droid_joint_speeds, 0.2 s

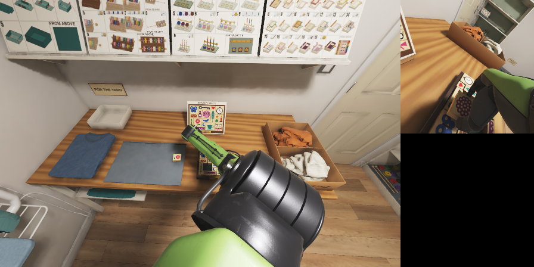R joints 13 30 70 -110 129, 358 -481 93, -1 -2 -100, -80 -61 2, 31, tips 15 14 124, 15 77 125, 6 44 71, -10 40 64. Torso joints 855. Base. Head -52 49. Camera 95 -62 828, 41 -52 -75, -78 -62 0

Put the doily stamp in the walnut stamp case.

[0.03, -0.02, -0.06, 0.02, -0.01, 0.83, 0.000, 0.000, 0.000, 0.000, 0.000, 0.000, 0.000, 0.000, 0.000, 0.000, 0.000, 0.000, 0.000, -0.154, 0.002, -0.15, 0.00, 0.00]
